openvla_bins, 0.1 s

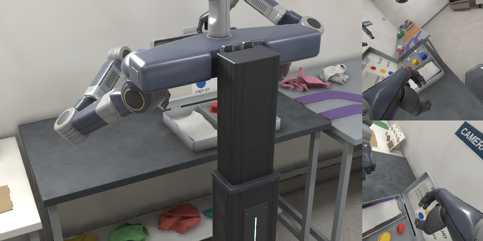R 111 -321 1855, 3 89 45, -89 -18 42, 30, tips 15 25 124, 24 70 125, 6 70 125, -10 40 66, -22 39 60. L -90 -53 1736, 4 89 45, -90 23 -36, 41, tips 15 -19 124, 24 -75 126, 6 -75 125, -10 -41 66, -22 -39 59. Base. Camera 924, -3 -89 -45

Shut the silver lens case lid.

125 118 136 127 138 133 81 128 128 128 128 128 128 128 128 128 128 128 128 128 128 128 123 130 124 128 128 128 112 128 128 128 128 128 128 128 128 128 128 128 128 128 128 128 128 128 128
